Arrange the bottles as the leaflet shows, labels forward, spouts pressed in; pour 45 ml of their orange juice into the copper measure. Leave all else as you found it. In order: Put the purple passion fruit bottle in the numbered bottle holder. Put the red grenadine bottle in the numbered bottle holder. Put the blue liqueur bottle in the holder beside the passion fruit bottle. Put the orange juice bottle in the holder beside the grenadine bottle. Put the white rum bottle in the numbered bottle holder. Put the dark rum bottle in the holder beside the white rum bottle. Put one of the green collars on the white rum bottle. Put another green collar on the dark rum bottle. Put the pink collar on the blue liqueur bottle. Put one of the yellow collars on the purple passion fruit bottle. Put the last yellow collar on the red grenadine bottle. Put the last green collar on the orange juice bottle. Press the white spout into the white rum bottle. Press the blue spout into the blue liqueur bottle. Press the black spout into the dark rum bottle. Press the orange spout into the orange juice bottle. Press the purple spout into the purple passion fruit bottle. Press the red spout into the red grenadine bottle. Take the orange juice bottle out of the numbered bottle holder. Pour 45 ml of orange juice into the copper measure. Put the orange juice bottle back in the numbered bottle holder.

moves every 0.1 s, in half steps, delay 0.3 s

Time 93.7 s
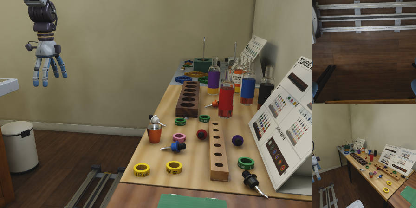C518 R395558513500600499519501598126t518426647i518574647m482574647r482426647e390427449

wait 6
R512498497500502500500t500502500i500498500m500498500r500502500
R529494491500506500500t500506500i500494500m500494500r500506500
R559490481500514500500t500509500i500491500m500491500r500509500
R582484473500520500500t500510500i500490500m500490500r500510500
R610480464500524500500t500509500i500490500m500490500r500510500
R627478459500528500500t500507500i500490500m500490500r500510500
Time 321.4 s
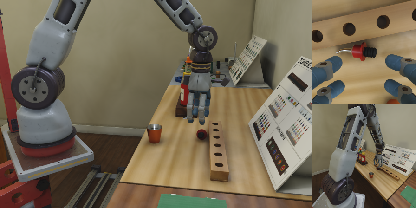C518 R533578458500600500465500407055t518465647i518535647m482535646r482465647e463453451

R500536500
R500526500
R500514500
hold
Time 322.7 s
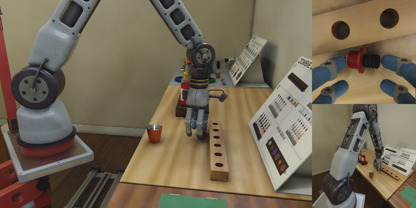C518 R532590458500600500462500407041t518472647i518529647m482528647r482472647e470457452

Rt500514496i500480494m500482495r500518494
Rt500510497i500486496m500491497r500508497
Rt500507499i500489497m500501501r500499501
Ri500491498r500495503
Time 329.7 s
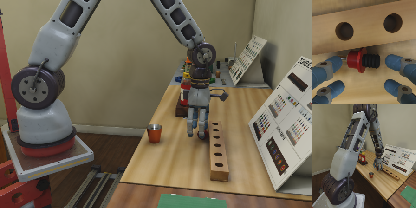C518 R533590458500600500468500405054t518465647i518535647m482535646r482465646e470457451

Rt500505500
Rt500505500i500495500m500495500r500505500
Rt500505500i500495500m500495500r500505500
Rt500504500i500495500m500495500r500505500
Ri500497500m500497500r500502500
Rt500507498i500491498m500491498r500509498
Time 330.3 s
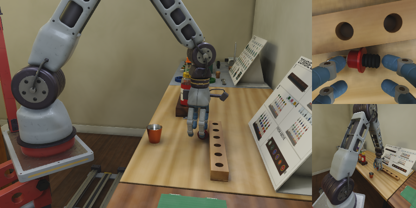C518 R533590458500600500468500405043t518471647i518530647m482530646r482470646e470457451

hold
Rt500507498i500491497m500493498r500507498
Rt500505499i500492498m500496499r500504499
Rm500497500r500503500
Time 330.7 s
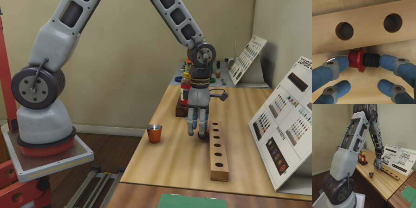C518 R533590458500600500468500405034t518476646i518525646m482523646r482477645e470457451

Rm500499500r500501500
Rt500503500i500495499m500501501r500499501
R496500499t500501500i500497500m500504501r500496501
R488494499i500498500m500504501r500496501
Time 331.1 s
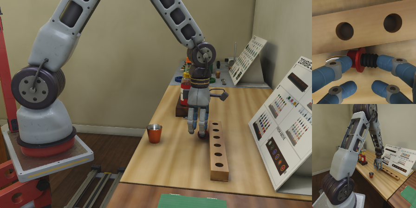C518 R533590458500600500468500405030t518478646i518524646m482517644r482483644e470457451

R474492498t500501500m500504501r500496501
R458494499m500502501r500498501
R454500499t500497501i500503501m500504501r500496501
R463506500t500496501m500504501
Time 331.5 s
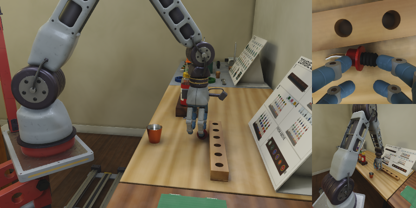C518 R530589458500600500468500405029t518478646i518523646m482521646r482479645e468456451

R478510499t500495500i500504500m500505500r500496500
Rt500494500i500506500m500507500r500494500
Rt500492500i500509500m500509500r500491500
R500500500t500492500i500509500m500508500r500491500
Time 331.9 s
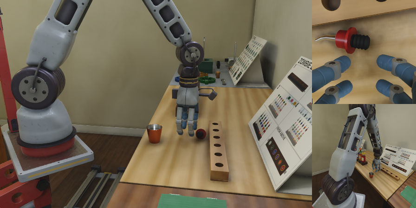C518 R523590458500600500469500405035t518474647i518525647m482525647r482475646e464454451

hold
Rm500503500
hold
hold
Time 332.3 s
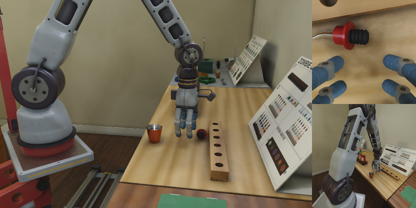C518 R523590458500600500468500405053t518465646i518534647m482534646r482466646e464454451

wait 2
R502470501500494500500t500503500i500496500m500497500r500503500
R502444504500484500500t500505500i500495500m500495500r500505500
R505444506500458500500t500505500i500495500
R509472509499432502500t500505500i500495500m500495500r500504500
R510488510499414502500t500505500i500495500m500495500r500505500
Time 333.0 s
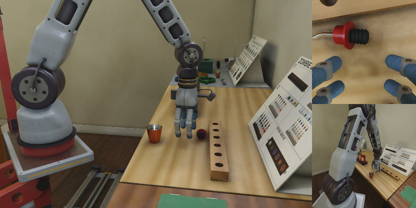C518 R523586458500600500471500404052t518466646i518534647m482534647r482466646e460452451

R511494513499408502500t500501500i500498500m500498500r500501500
R511494513500408500500t500505499i500492499m500493499r500507499
R512494511500408500500t500501500i500499500m500499500r500501500
R512494511498408499500t500503499i500496499m500496499r500503499
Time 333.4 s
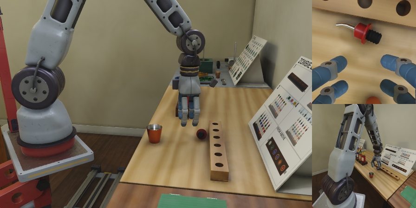C518 R525580459500600500519500402039t518473646i518528647m482528647r482471646e459451451

R512496511497408500500t500499501i500502501m500501501r500499501
R511494513499412502500
R510494510499420502500
R507496508500442500500i500501500m500501500
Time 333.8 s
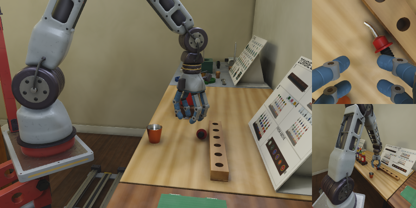C518 R527579462500600499574499433033t518475646i518524646m482525646r482474646e459451453

R505498504500462500500
R503498502500482500500
hold
R500500500
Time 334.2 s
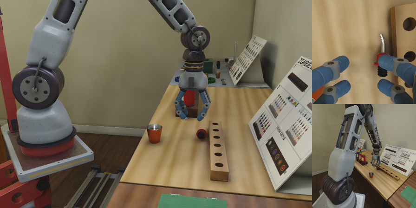C518 R529578464500600498597500475037t518474647i518526647m482526647r482473647e460452453

hold
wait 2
R501500498500510500500t500499500i500501500m500501500
R501500498500522500500t500495500i500504500m500504500r500496500
R504500495500544500500t500492500i500508500m500508500r500492500
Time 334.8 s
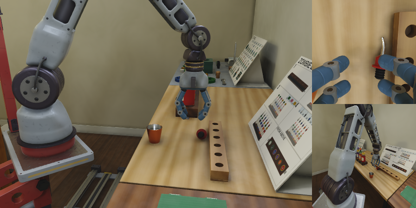C518 R529578464500600498598500480037t518474647i518527647m482527647r482473647e460452453

R506500492500564500500t500492500i500508500m500508500r500492500
R507498490501580498500
R507498490501586498500
R505498489501588498500
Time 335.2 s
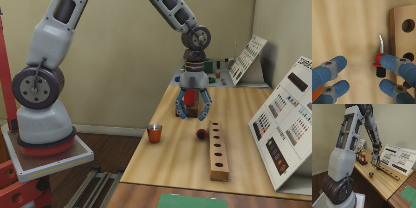C518 R529578463500600498592500460048t518468647i518532647m482532647r482468647e461452453

R508500489503590500500
R508500489503590500500
R508500489500588500500
R505500489500584500500
